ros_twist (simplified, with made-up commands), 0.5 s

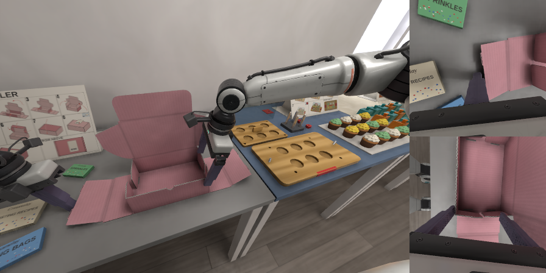R 458 -117 80, 15 20 -97, 99 -10 13, 121. L 475 304 16, -1 -20 -98, -1 -98 20, 0. Base. Camera 152 -26 439, 77 -24 -60, -29 -96 0

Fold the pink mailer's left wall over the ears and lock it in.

right_twist: {linear: {x: 0.000, y: 0.000, z: 0.000}, angular: {x: 0.00, y: 0.00, z: 0.00}}
right_gripper: {position: 0.120}
left_twist: {linear: {x: 0.004, y: -0.017, z: 0.005}, angular: {x: -0.10, y: 0.00, z: 0.02}}
left_gripper: {position: 0.000}
cmd_vel: {linear: {x: 0.000, y: 0.000}, angular: {z: 0.000}}
